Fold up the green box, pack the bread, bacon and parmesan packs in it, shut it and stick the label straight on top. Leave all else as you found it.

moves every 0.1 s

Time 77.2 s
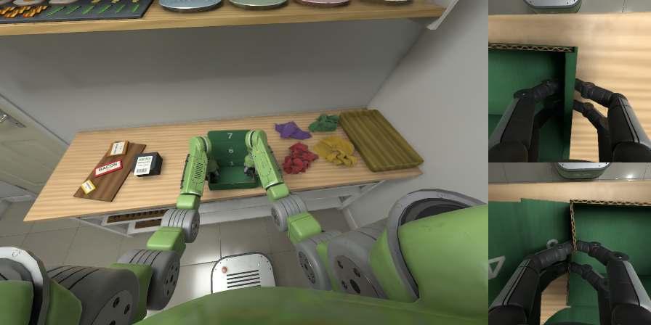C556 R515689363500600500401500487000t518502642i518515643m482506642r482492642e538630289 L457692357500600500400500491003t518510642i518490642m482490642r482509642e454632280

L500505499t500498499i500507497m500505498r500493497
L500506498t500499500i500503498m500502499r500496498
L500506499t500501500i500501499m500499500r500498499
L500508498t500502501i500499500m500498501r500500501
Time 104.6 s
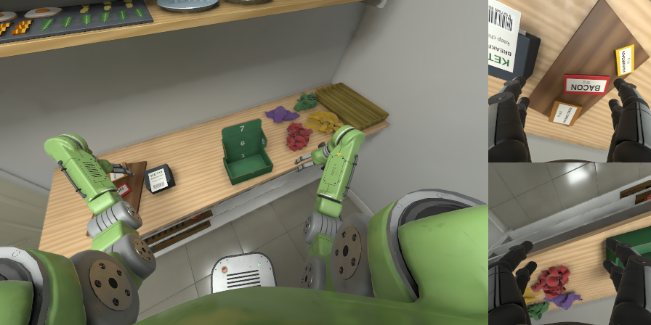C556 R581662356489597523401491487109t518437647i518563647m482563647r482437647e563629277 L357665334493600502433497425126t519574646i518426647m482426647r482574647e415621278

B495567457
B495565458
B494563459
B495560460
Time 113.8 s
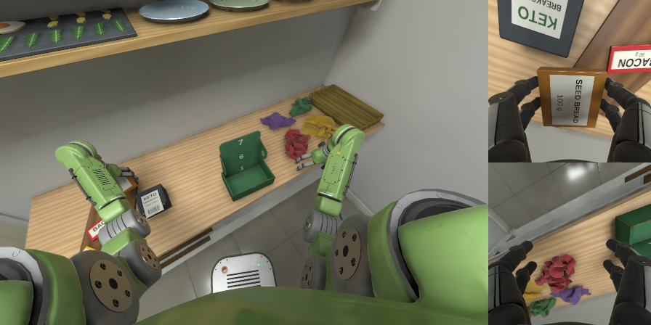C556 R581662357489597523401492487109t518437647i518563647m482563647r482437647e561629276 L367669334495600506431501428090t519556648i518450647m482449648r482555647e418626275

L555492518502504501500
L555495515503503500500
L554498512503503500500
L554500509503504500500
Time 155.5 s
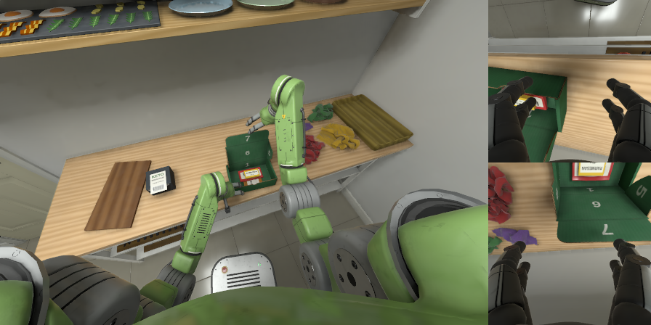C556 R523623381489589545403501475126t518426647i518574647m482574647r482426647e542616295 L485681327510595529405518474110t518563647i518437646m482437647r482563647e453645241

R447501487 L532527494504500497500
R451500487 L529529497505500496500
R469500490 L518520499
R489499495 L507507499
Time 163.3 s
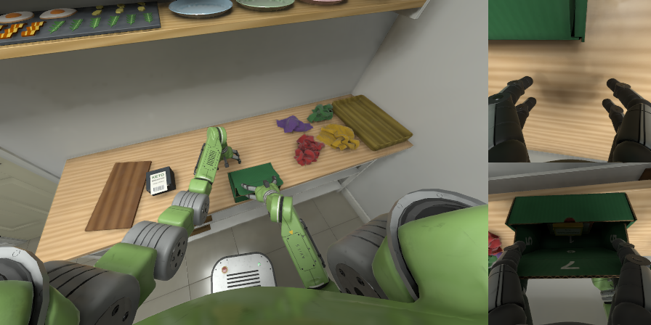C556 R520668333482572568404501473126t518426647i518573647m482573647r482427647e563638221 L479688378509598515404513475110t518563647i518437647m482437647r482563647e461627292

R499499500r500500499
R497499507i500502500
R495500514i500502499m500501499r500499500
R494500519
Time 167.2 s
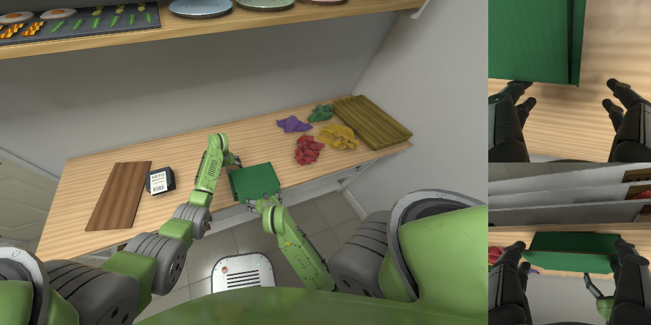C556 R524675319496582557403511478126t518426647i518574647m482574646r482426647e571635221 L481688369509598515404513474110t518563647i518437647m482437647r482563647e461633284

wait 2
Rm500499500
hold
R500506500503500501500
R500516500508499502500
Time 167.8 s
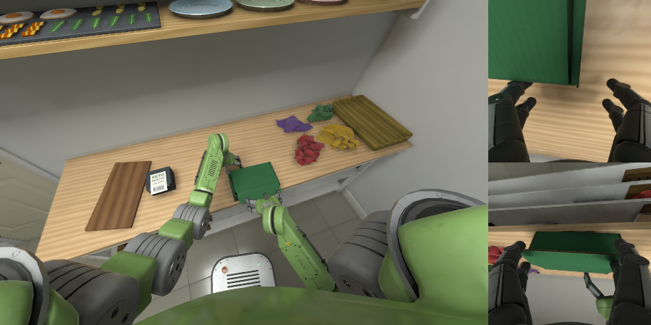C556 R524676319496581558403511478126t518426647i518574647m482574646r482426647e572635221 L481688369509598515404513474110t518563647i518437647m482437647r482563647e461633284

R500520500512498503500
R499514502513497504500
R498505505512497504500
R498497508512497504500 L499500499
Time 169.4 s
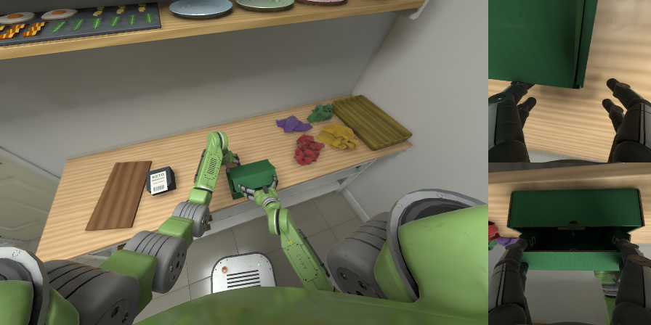C556 R518669336480555581404504474126t521429648i518578645m482586641r482423646e568636218 L479688371507598516406512469106t518563647i518441648m482437647r482563647e461632286

Rt495499499i500489504m500476510r500504501 Li500487496
Ri500489504m500474511r500505502 Li500487496
Rt494498499i500489504m500471511r500506502 Li500486496
Ri500489504m500469511r500507503
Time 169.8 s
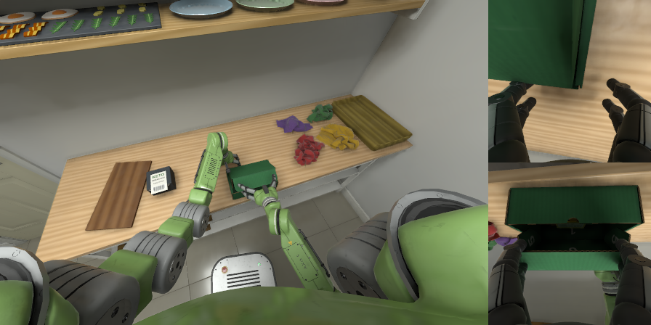C556 R518669336479554582404503474126t521428647i518576645m482585641r482422645e568636218 L479688371507598516406512469108t518563647i518439647m482437647r482563647e461632286

R502512509497503490500t494498499i500489504m500467511r500508503 Li500486495
R503509504499502494500t493498499i500489504m500465511r500509504
R505505499501501498500i500489504m500463511r500510504
R505500497502501499500t494500500m500462511r500513506
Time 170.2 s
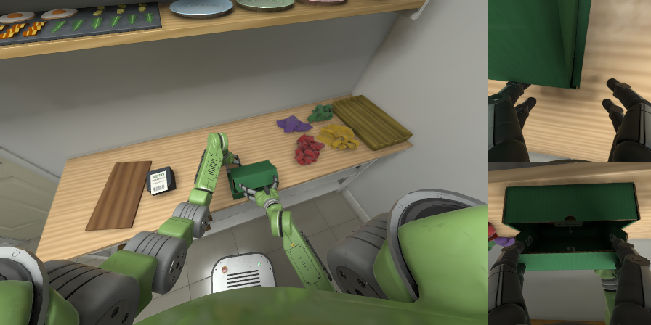C556 R519669334477551583404500473126t517424646i518570648m482580644r482419643e569635214 L480688370508599515405512470113t518563647i518434646m482437647r482563647e461632285

R504494497502501499500m500463510r500515506
R503489499i500499501m500466508r500515506 Li500494498
R502488500499502497500t498503501i500502499r500513504 Li500495498
R501492501t500504502i500503499m500478504 Li500497499
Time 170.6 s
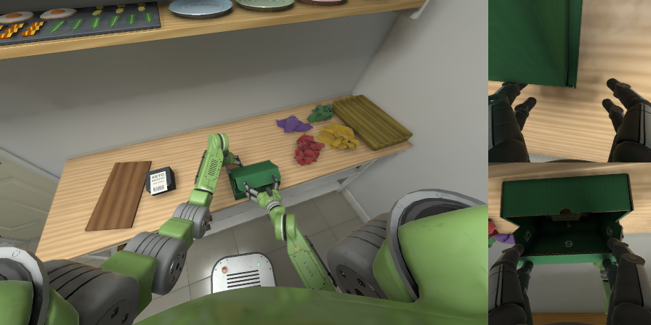C556 R520665333475549584404498473126t514423645i518566650m482563650r482430648e570633211 L480689369508599515405512472116t518563647i518431645m482437647r482563647e461632284

R501498501i500505498m500486502r500501500 Li500499499
Rt502504502i500506498m500493501r500493498 Li500499500
Rt502503501i500507498m500497500r500491497 Li500501500
R501500501499501498500i500507498m500501500 Li500501501
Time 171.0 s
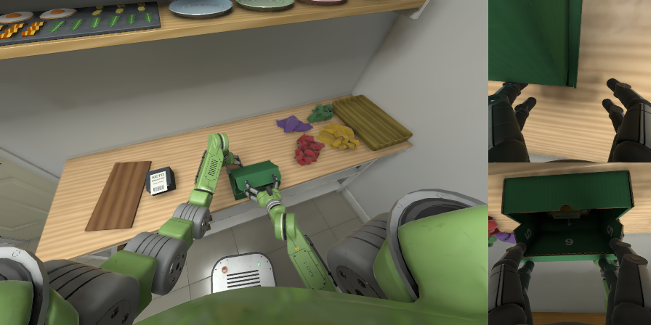C556 R520663333476549584404499473126t516427647i518569648m482557652r482430648e570633211 L481688369508599515405512472115t518563647i518432645m482437647r482563647e461633284

R501495498497501498500t501501500i500507497m500504499 Li500502501
R502488496494501497500t502499500m500506499 Li500503501
R502485493489501496500t502498499m500508498r500499500
R502486491486500495500i500499500m500512496 Li500503501
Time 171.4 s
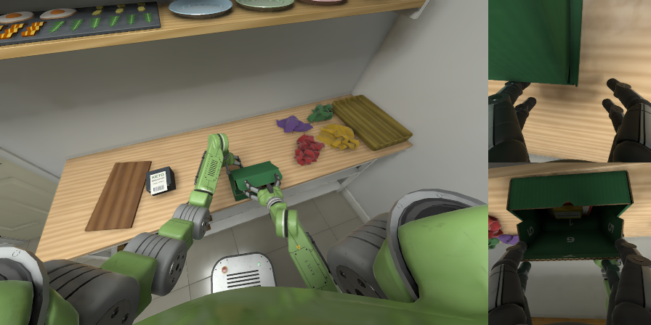C556 R521660331479557580403500474126t518427647i518576646m482563650r482427647e569633213 L481688369509598515404512474113t518563647i518434646m482437647r482563647e461633284

R501491493490500497500m500511497 Li500503501
Rm500508497 Li500503501
Li500503501
Li500503500
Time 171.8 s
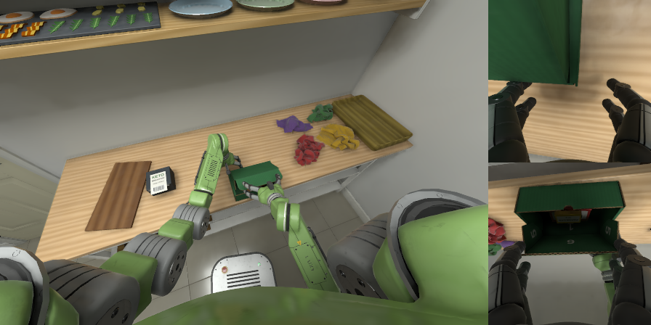C556 R521658330480564574403500474126t518426646i518574646m482573647r482426647e567634215 L481688368509598515404513474111t518563647i518436647m482437647r482563647e461633283

R499499498
hold
R501501498495499498500
R505504497488497496500
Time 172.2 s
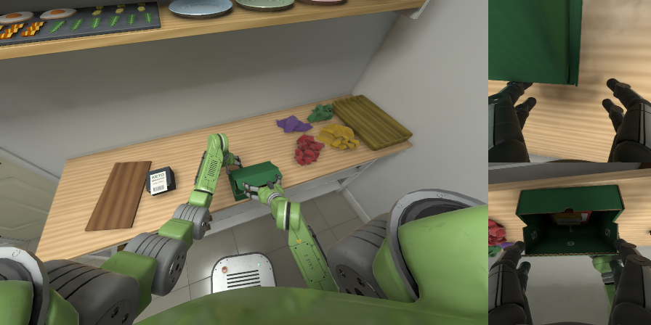C556 R521658329481568571404501473126t518426646i518574646m482574647r482426647e566634216 L481688369509598515404513474110t518563647i518437646m482437647r482563647e461633284

R506508494484497495500
R504513490483498495500 Li500501501
R503518488485500496500
R503521488488500497500
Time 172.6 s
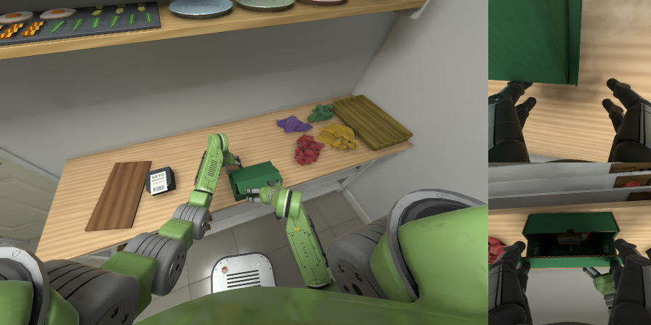C556 R524663326483581556404500471126t518426646i518574646m482574647r482426647e561636222 L481689368509598515404513474110t518563647i518437647m482437647r482563647e461633283

R503524489492500497500
R502526492496500498500
R501528495501500500500
R500528499507500502500
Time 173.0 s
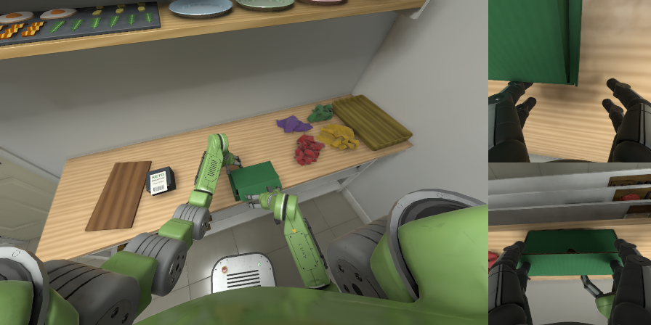C556 R525676323485585551404501471126t518426646i518574646m482574646r482426647e561636221 L481688369509598515404513474110t518563647i518438647m482437647r482563647e461633284

R499526502511500504500
R498521503515500505500
R498514504516500505500
R498507505517500505500
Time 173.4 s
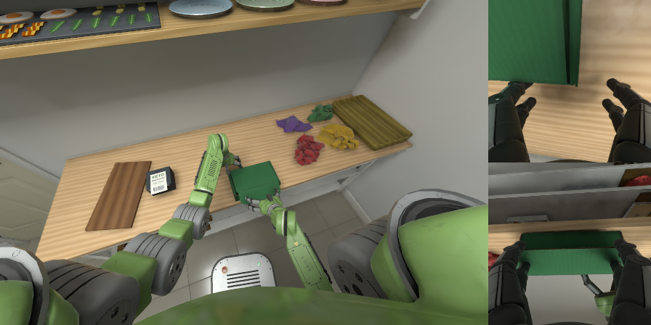C556 R524684325480572567404500471126t518426646i518574646m482575646r482426647e565634212 L481688369509598515404513474109t518563647i518438647m482437647r482563647e461633284

R498501505514500504500i500499501m500499501
R498499503
Li500499499
Rr500501500
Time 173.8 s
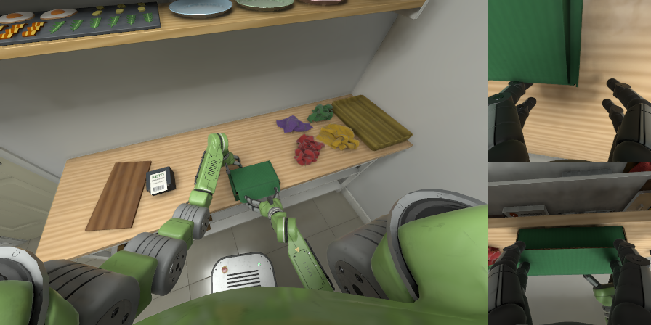C556 R523684326477564573404500471126t519426646i518574647m482574647r482425647e567633209 L481688369509598515404513474109t518563647i518438647m482437647r482563647e461633284

hold
R499497503502501500500
R498494506506501501500
R497489509509500502500m500498500 Li500498500
R496484513511500503500
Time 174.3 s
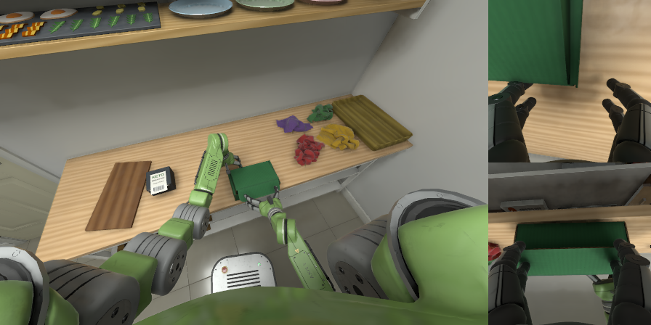C556 R523682327476559577404500471126t519426646i518574647m482575647r482425646e567633209 L481688369509598515404513473109t518563647i518438647m482437647r482563647e461633284

R495480517510500503500
R494481519
R494486521499501499500m500498501r500502501
R494493521492501497500t499500501
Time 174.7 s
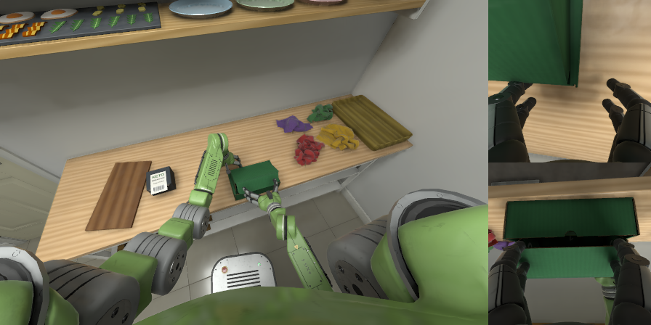C556 R521675334475553581404500471126t519426646i518574647m482575646r482425646e565635212 L481688369509598515405512473110t518563647i518438647m482437647r482563647e461633284

R495497517490501497500 Li500498499
R497499509t500500501m500497502r500502501
Rt501500500m500496502
hold
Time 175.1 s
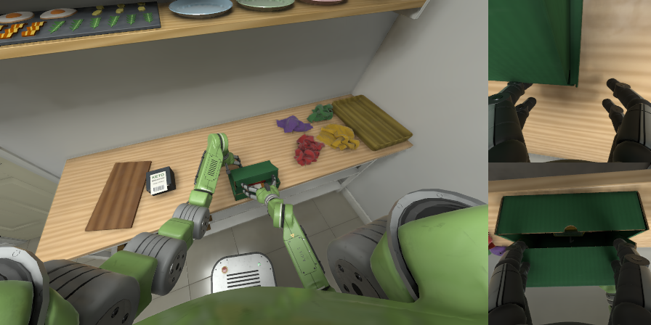C556 R520674338476560577404499471126t518426647i518574647m482576646r482426646e562637217 L481688369509598515404513473110t518563647i518438647m482437647r482563647e461633284

Rt500500499m500495502
R499499504r500502501 L500500500i500497500
R497499509 L499500505
R496500514m500494502 L497499510
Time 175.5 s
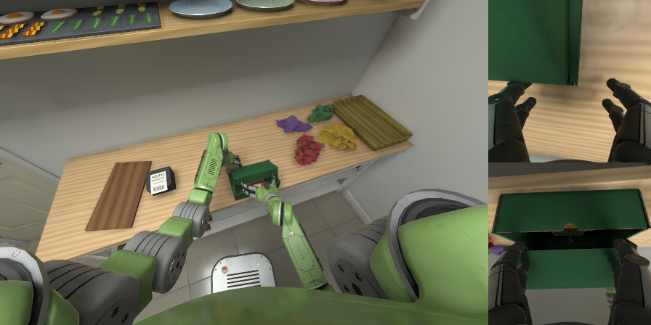C556 R519674340476560577404500471126t518426646i518574647m482575646r482426647e562638219 L480688371509598515404513473111t518563647i518436647m482437647r482563647e461632285

R496500515 L496499513
R496500515 L496500513
R496499515 L496500513i500500499
R496499511 L497499509
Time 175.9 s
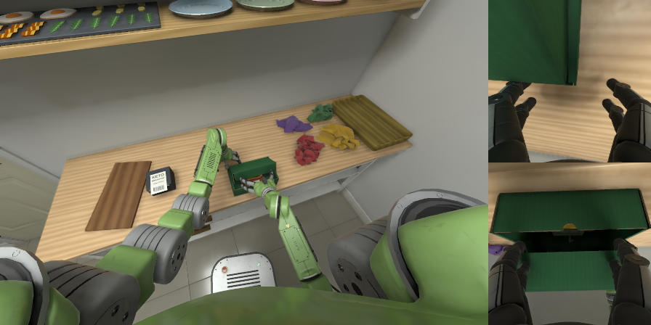C556 R517674346477560577404500471126t518426646i518574647m482573647r482426647e559640224 L479689376509599515404513474112t518563647i518435646m482437647r482563647e461628290

R498499505 L498499503i500501500
R499499502500500499500 Li500501500
R500499501
hold
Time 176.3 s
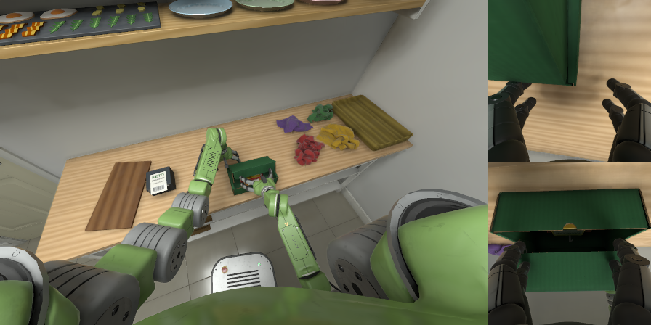C556 R517674346477560577404500471126t518426646i518574647m482573647r482426647e559641226 L478688377509598515404513474111t518563647i518436646m482437647r482563647e461627291

Li500501500
R500496500499501494500m500497501r500502500 Li500502501
R499491499499502486500
R498487499499503481500m500498501
R499486499499503479500r500498500
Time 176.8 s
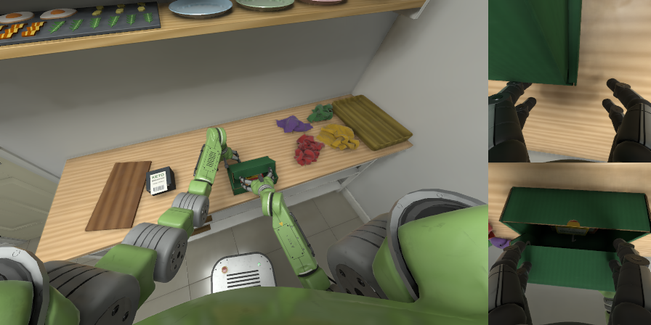C556 R517672346487563576405514472126t518426646i518574647m482573647r482428647e560641230 L478688377509598515404513474111t518563647i518436647m482437647r482563647e460627291

R498486500498501479500
R497487502497499481500m500498501
R498490506493496485500 Li500502500
R499494508489494491500
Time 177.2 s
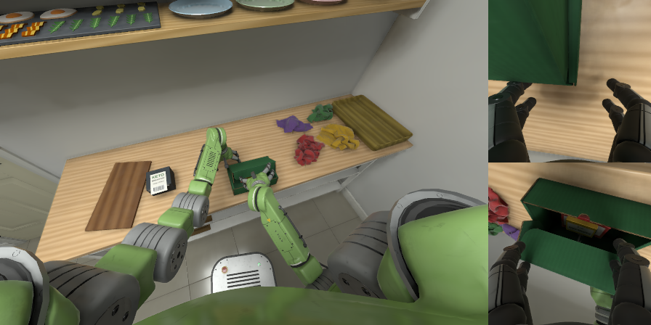C556 R517667347502568573412536468126t518426646i518574647m482574647r482426647e558642238 L478688377509598515404513474111t518563647i518436647m482437647r482563647e461628291

R500499505488495498500
R502506499488499504500
R504512493491502506500
R505515489494502505500r500501500
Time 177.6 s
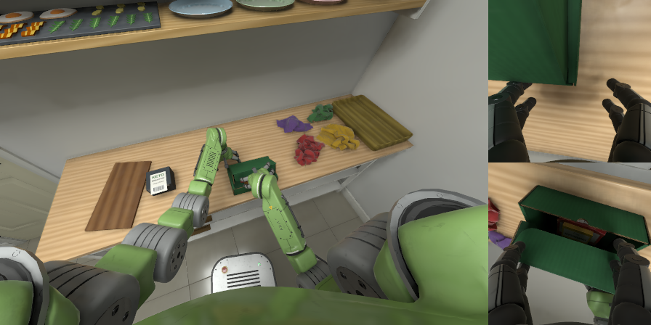C556 R517670346497579562413529459126t518426646i518574647m482574647r482425647e554641242 L478688377509598515404513474110t518563647i518437646m482437647r482563647e461628291

R505519488 Li500502501
R504520489 L500499499
R502515492499500501500
R501507496 Li500503501
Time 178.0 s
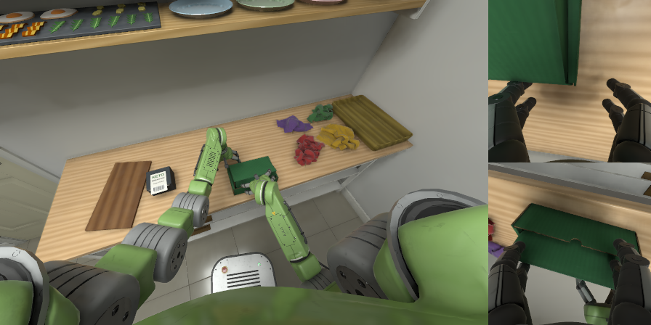C556 R519677342496580560413526458126t518426646i518574647m482574647r482425646e556642238 L479688377509598515404513474110t518563647i518437647m482437647r482563647e461627291

hold
Rr500502500
Lt500499500i500502500m500501500r500499500
R501502498495499502500 Lt500493500i500506500m500507500r500494500
R503506495489497504500r500502501 Lt500488500i500511500m500512500r500488500
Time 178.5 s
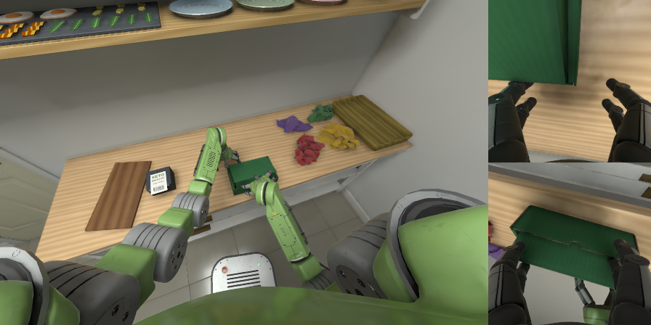C556 R519678342494582558413525457126t518426646i518574647m482573647r482425646e556642238 L479688377509598515404513474106t518561647i518439647m482439647r482561647e461627291

R504511494486496505500 L497485502500499500500t500489500i500511500m500512500r500488500
R503515494486497504500m500501499 L494465505500498500500t500493500i500511500m500512500r500488500
R501515496489499503500m500502499 L489457503501500503500t500496500i500511500m500512500r500488500
R500514498492500502500r500501501 L485465495502504506500t500496500i500511500m500512500r500488500
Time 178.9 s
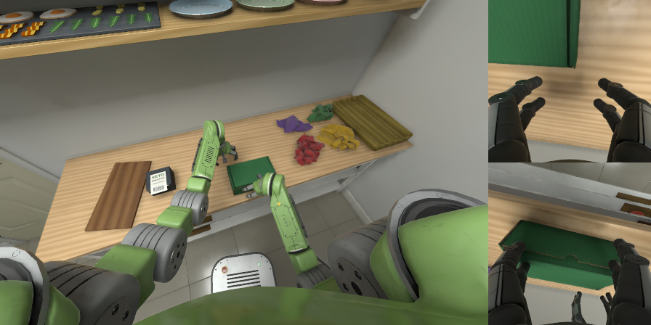C556 R520683340488590543414512450126t518426646i518574647m482573647r482425646e553642241 L476678378508598516404512473081t518550647i518453647m482454647r482546647e460626292

R501513498494500501500 L482477489503509509500t500494500i500512500m500512500r500488500
R502511497r500506503 L481486487504512512500t500492500i500512500m500512500r500488500
R503498499494501502500 L481492486505513514500t500491500i500512500m500512500r500488500
R504480500490501503500r500509504 L482493486505513515500t500491500i500512500m500510500r500489500
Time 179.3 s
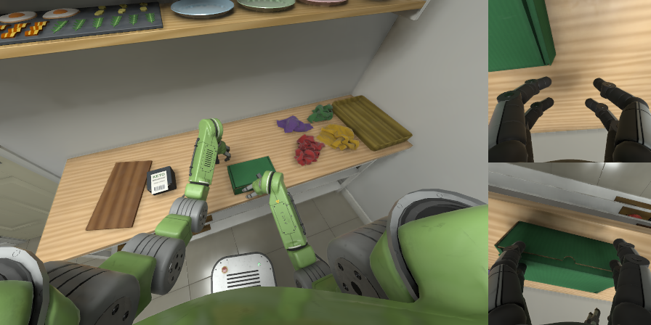C556 R520683340489591540415512449126t518426646i518574647m482574647r482421645e553642245 L468670374496598522401498488059t518541647i518467647m482468647r482532647e460629287

R511472506490501503500r500510504 L481492485505513515500t500488500i500505500m500505500r500495500
R518474513493500501500r500504502 L480491484505513515500t500488500i500505500m500503500r500496500
R526483518495498499500r500499500 L479491482505513514500t500499499i500504499m500503499r500496499
R531490523496497498500r500497499 L479491483505513514500t500491498i500519495m500518495r500482495
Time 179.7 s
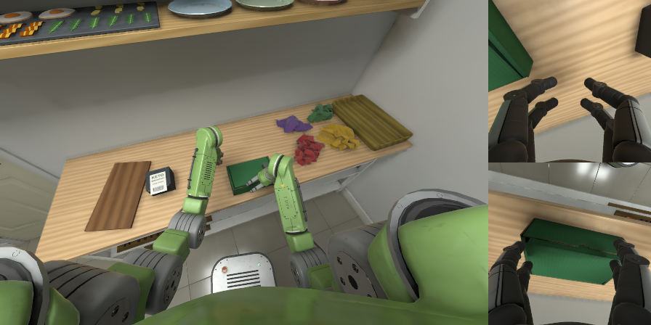C556 R527674344487595529415505448126t518426646i518574647m482574647r482429648e549639253 L459667367481593531403478506039t518529647i518474647m482474646r482525647e458635276

R534494526496497497500 L478493483505513514500t500496500i500501500m500501500r500499500
R535495527497497497500r500498499 L479495484504513514500t500490498i500510497m500510497r500490497
R536495527497497497500 L479497485505513514500t500500501i500492502m500492502r500509502
R536496526497497497500 L480499485505513514500
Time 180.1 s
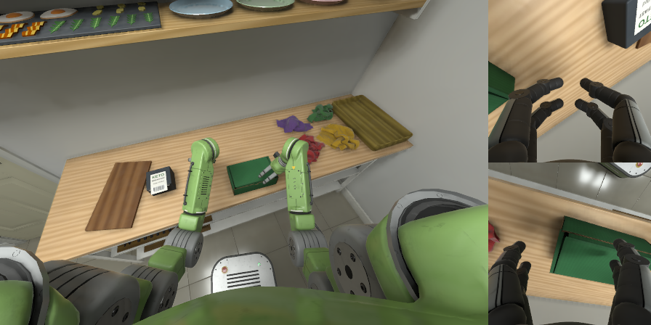C556 R541672355489597524418504443126t518426646i518574647m482574647r482426647e550636267 L450664361470586542412458522023t518522645i518483645m482483644r482517644e457640264

R535495526497497497500 L479502483505512514500
R535495526498497497500 L479503483505512514500m500496501
R535495526498497496500 L478503483505513514500
R535495525498497496500 L478503483506513514500
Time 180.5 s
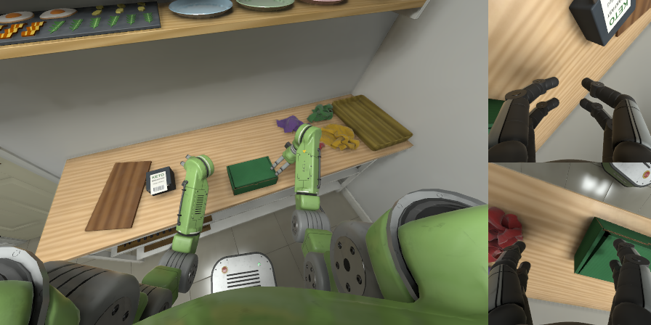C556 R556671367492598519421505439126t518426646i518574647m482574647r482426647e553632281 L441665355463576554427440533033t518525647i518476646m482475646r482525646e454644249

R535495526497497497500 L478504483506513514500
R535495526497497497500 L479504484506513514500
R535495526498497497500 L479504484505513514500
R535495526498497497500 L478505484505513514500
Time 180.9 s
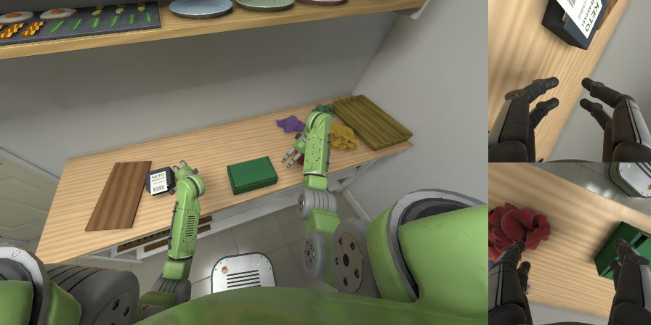C556 R571669378495599514424505435126t518426646i518574647m482574647r482426647e559624295 L432666349461563567448425540033t518525647i518476646m482475646r482525646e451645232

R535495526498497497500 L478505483506513514500
R534495525498497497500 L478504483506513514500
R525496518499498497500 L477503483506513514500
L478503484506513514500
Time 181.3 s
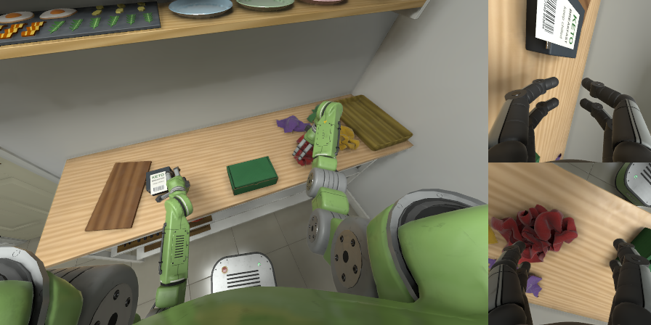C556 R585667388497599510427505432126t518426646i518574647m482574647r482426647e566615307 L423668343463551578472414542033t518525647i518476646m482475646r482525646e454644217

L483502488504509510500
L491501494502504505500
R499499499500500500500
hold
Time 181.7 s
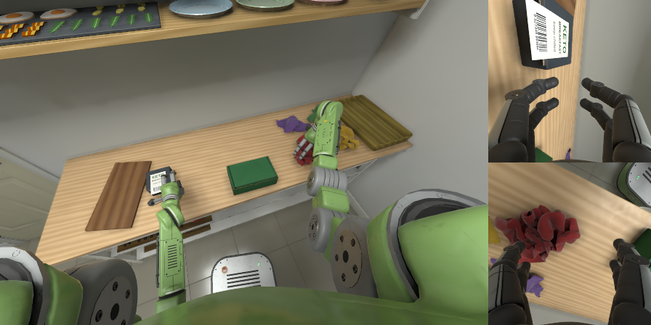C556 R585667388498599510427506432126t518426646i518574647m482574647r482426647e566615308 L419669341466544583483410541033t518525647i518476646m482475646r482525646e457643213

L500499500
R499499499
R488499490502503501500
R472500477503507502500
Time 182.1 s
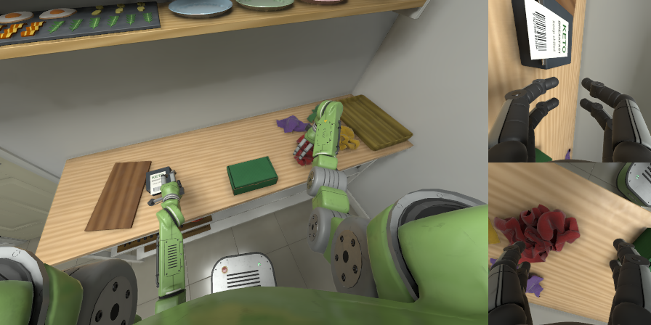C556 R583667387497599511426506433126t518426646i518574647m482574647r482426647e565616306 L419668340466545583483410541033t518525647i518476646m482475646r482525646e457643213

R461501468503509503500
R459500467503509503500
R459501468503509504500
R459502468503510504500
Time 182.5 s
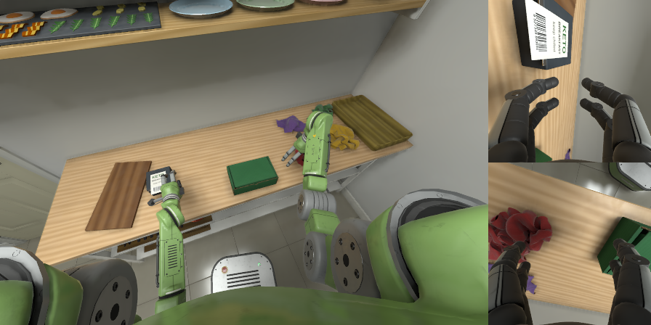C556 R568668375495598517418506444126t518426646i518574647m482574647r482426647e557627291 L419668341466544583483410541033t518525647i518476646m482475646r482525646e457643213

R459502468503510504500
R460502468503510504500
R459501468503510504500
R459501467503509504500
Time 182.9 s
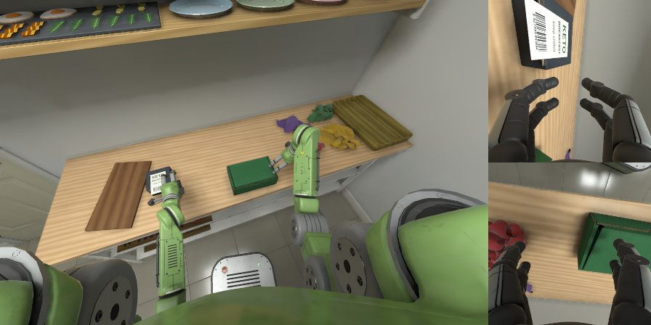C556 R551669362493597523410504456126t518426646i518574647m482574647r482426647e551634275 L419668341466544583483410541033t518525647i518476646m482475646r482525646e457643213

R459502467504509504500
R460502468504509504500
R460506471503508504500
R460511475504506504500
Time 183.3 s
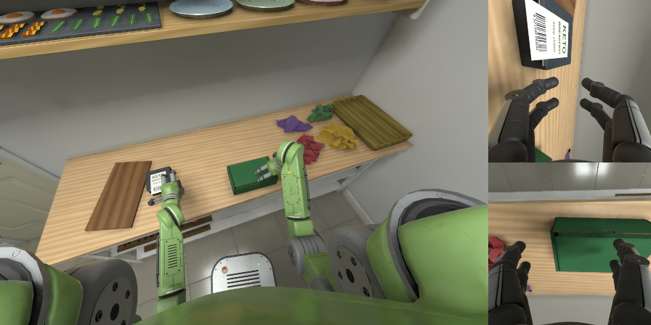C556 R534670350492595529405502468126t518426646i518574647m482574647r482426647e549639261 L419668341466544583483410541033t518525647i518476646m482475646r482525646e457643214

R461516481505503503500
R464519485505501503500
R474518490
R487515494502499501500
